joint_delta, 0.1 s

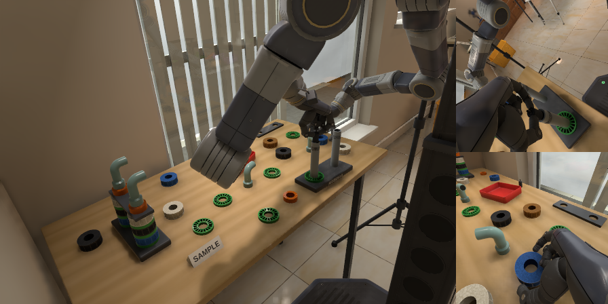R joints 87 33 -83 62 87 -75 -53, 376 -277 17, -30 52 -80, 87 50 0, 43, tips 15 7 120, 15 86 120, 6 43 74, -10 40 66, -21 39 60. L joints 48 34 -105 118 55 -73 -42, 233 -33 159, 7 -5 -100, 34 94 -2, 5, tips 18 -32 107, 19 -59 108, 6 -45 63, -10 -43 56, -22 -42 51. Torso joints 657. Base. Camera -208 634 534, 70 -54 -46, -65 -76 -9

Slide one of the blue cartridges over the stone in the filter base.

R500500500500500500500501t500500500m500500499r500500500l500500500 L503498493494497506496495t500495497i501509494m500501500r500501500l501501501 B500500500
